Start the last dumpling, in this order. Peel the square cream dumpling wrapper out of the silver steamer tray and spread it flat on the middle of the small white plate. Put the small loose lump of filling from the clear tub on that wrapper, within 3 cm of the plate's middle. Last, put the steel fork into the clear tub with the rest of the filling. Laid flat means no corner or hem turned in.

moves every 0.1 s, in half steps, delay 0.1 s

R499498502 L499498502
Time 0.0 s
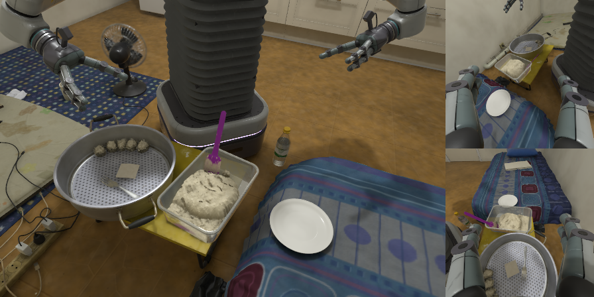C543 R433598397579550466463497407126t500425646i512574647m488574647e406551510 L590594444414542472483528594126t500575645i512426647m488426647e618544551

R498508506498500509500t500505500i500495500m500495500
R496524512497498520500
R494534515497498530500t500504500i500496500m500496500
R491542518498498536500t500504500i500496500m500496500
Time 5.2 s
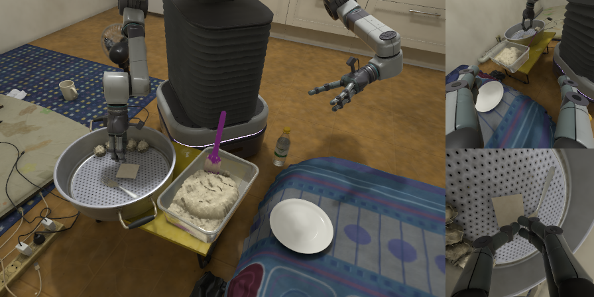C543 R425672413497593463494463407000t500492646i512504647m488504647e424585524 L590628444414541471483529594126t500575645i512426647m488426647e622584554

R507506500t500507496i500494497m500494497
R517514500t500509496i500493497m500493497
R527522500t500504499i500497499m500497499
R536528499500498500500t500501500i500499500m500499500
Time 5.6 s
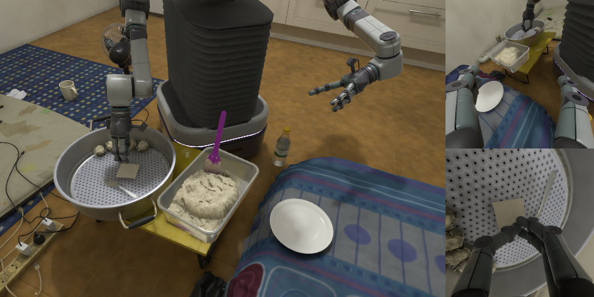C543 R428675413497593463494463407000t500494644i512502646m488502646e425586524 L590628444414541471483529594126t500575645i512426647m488426647e622584554

R533530499
R523532500
R513528500t500501499
R504522501
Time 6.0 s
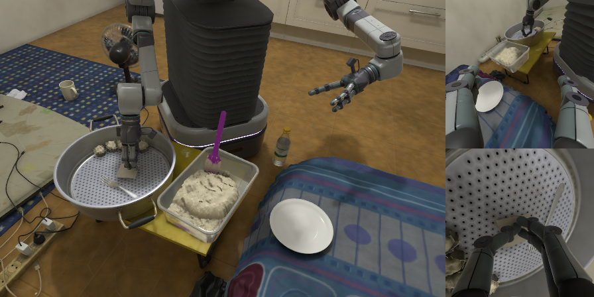C543 R434682412498593463495463407000t500493645i512503646m488503646e431590521 L590628444414541471483529594126t500575645i512426647m488426647e622584554

R500512500
R499504502
hold
hold
hold
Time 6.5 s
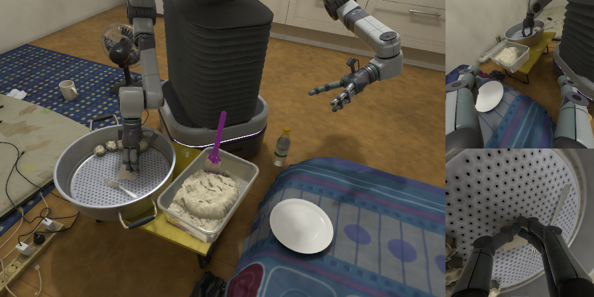C543 R435684412498593463495463407000t500493645i512503646m488503646e431591521 L590628444414541471483529594126t500575645i512426647m488426647e622584554

R499500502
R500504500
R500506500
R500508500
R499510502
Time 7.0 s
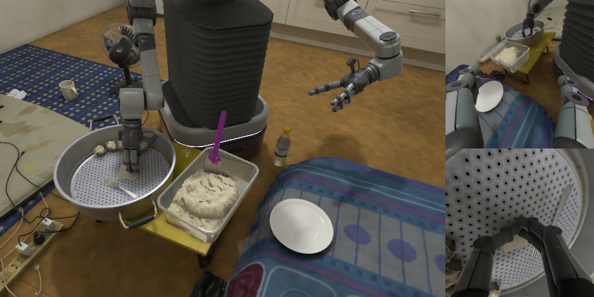C543 R435685412498593463495463407000t500493644i512503646m488503646e432591520 L590628444414541471483529594126t500575645i512426647m488426647e622584554

R499498502t500503499i500496499m500496499
Rt500506498i500493497m500493497
Rt500507497i500493497m500493497
hold
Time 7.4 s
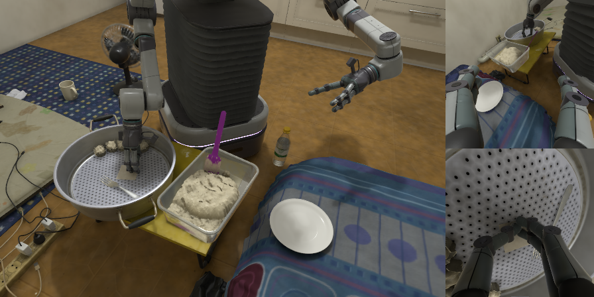C543 R435686412498593463495463407000t500495644i512501646m488501646e432591520 L590628444414541471483529594126t500575645i512426647m488426647e622585554

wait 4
R499500502
hold
R496500502
R486500509
R471500519
R461500526498502499500
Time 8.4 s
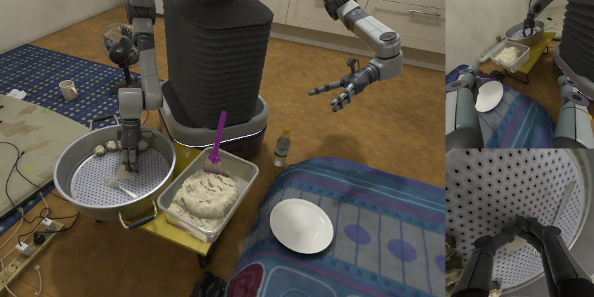C543 R431686414498593463495463407000t500495644i512501646m488501646e430590522 L590628444414541471483529594126t500575645i512426647m488426647e622584554

R457500525
R454500518
R452500511500502500500
R450500503
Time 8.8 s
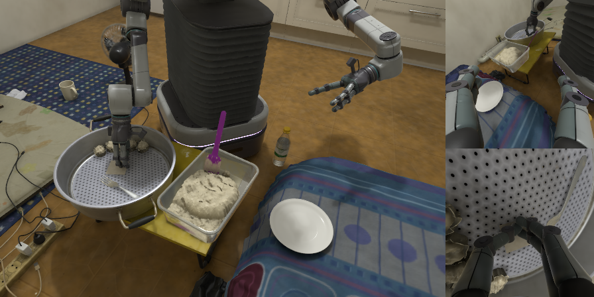C543 R421686418497593462493462408000t500495644i512501646m488501646e424586524 L590628444414541471483529594126t500575645i512426647m488426647e622584554

R450500497500502500500
R448500493500504500500
R450500490
R452500487501496498500
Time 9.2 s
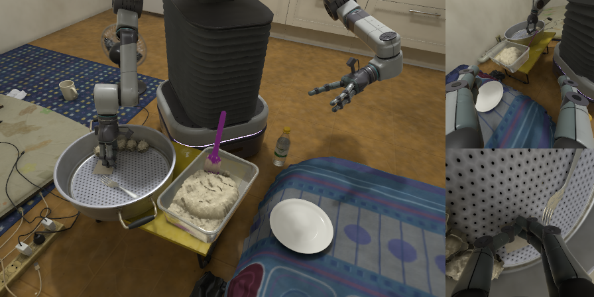C543 R412686418497593462492462408000t500495644i512501646m488501646e420584523 L590628444414541471483529594126t500575645i512426647m488426647e622585554

R454500481500490500500
R460500473500482500500
R461498466500476500500
R465500464500474500500
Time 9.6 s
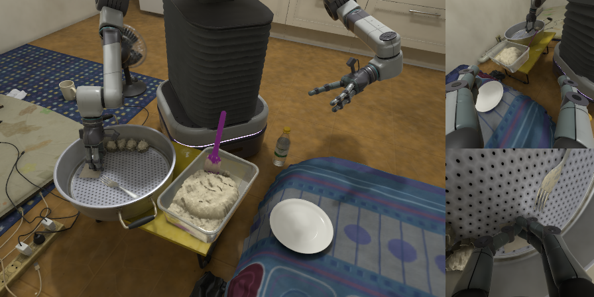C543 R401686412501593462503462407000t500495644i512501646m488501646e404580515 L589628444414541471483529594126t500575645i512426647m488426647e622585554

R467498463500472500500
R475498469500476500500
R489498474500482500500
R497498478501486498500
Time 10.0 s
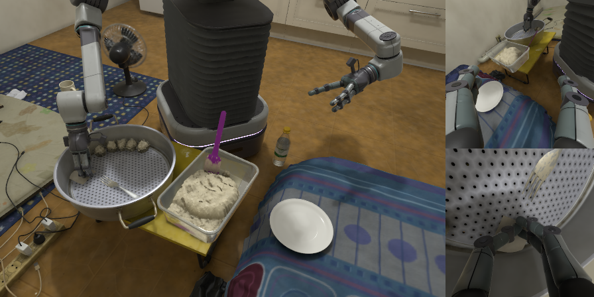C543 R396686405508593463520463409000t500495644i512501646m488501646e392575504 L589628444414541471483529594126t500575645i512426647m488426647e622585554

R498498476501486498500
R498498476500484500500
R500498477498484499500
R500498477498484499500
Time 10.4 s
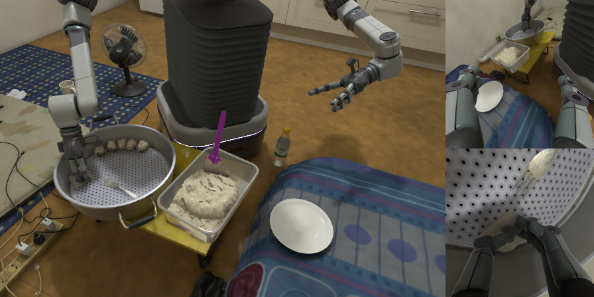C543 R396686400513593464530462412000t500495644i512501646m488501646e387572496 L589628444414541471483529594126t500575645i512426647m488426647e622584554

R500498477500484500500
R501498478500484500500
R502498477500484500500
R502498477500484500500
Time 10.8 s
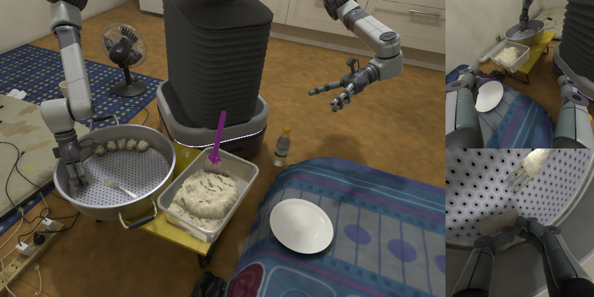C543 R396686395517593466540462417000t500495644i512501646m488501646e382569487 L589628444414541471483529594126t500575645i512426647m488426647e622584554

R503498480500484500500
R504498488500490500500
R501498496
hold
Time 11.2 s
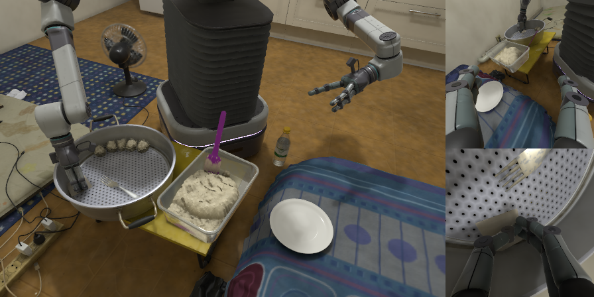C543 R397686392519593468546462420000t500495644i512501646m488501646e380567482 L589628444414541471483529594126t500575645i512426647m488426647e622584554

hold
R500490500
R500486503500498500500
R500488513500494500500
R500492523502488501500
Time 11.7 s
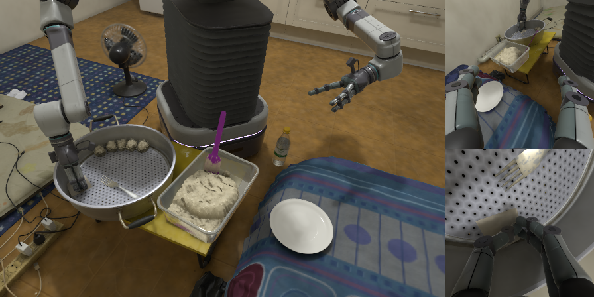C543 R397684392520593468547462420000t500495644i512501646m488501646e379565483 L589628444414541471483529594126t500575645i512426647m488426647e622584554

R498492526502484501500
R497494525502486501500t500504498i500497498m500497498
R498498523502488501500t500500501i500500499m500500499
R500500517500490500500
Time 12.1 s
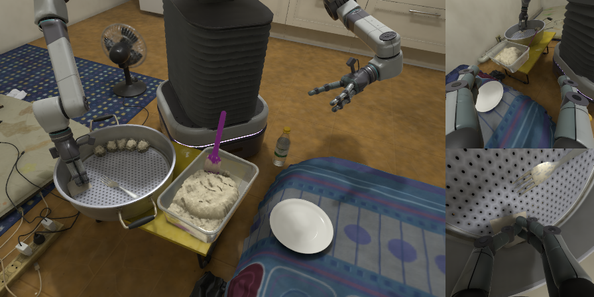C543 R396684398522593471556464425000t500495644i512502646m488502646e376560482 L589628444414541471483529594126t500575645i512426647m488426647e622584554

R500504510i500499500m500499500
R499506504i500499500m500499500
R500502500t500501499
hold
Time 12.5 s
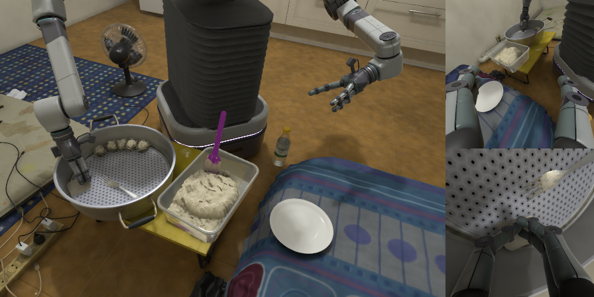C543 R396685399523593472558464427000t500494645i512503646m488503646e376560481 L589628444414541471483529594126t500575645i512426647m488426647e622584554

hold
hold
R500500500
hold
R499500502i500497499m500497499
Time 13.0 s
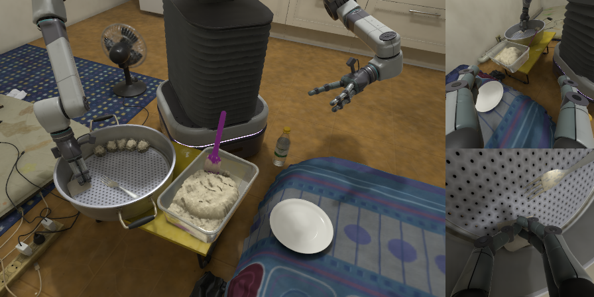C543 R396686399523593472558464427000t500495644i512503646m488503646e376560481 L589628444414541471483529594126t500575645i512426647m488426647e622584554

R499500502t500504498i500494498m500495498
R504500501t500507497i500492497m500492497
R510498503
R515498504
R516498502
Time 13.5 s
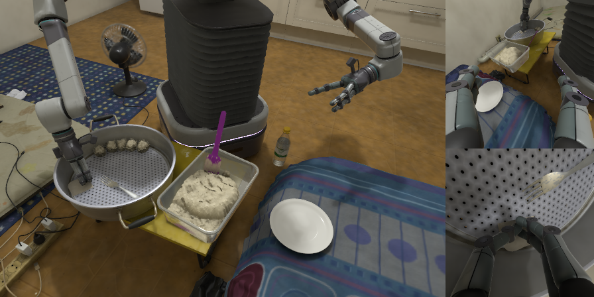C543 R398686400523593472558464427000t500495644i512501646m488501646e377561482 L589628444414541471483529594126t500575645i512426647m488426647e622584554

R518500503
R518500503500500503500
R512498504
R506498502500500500500
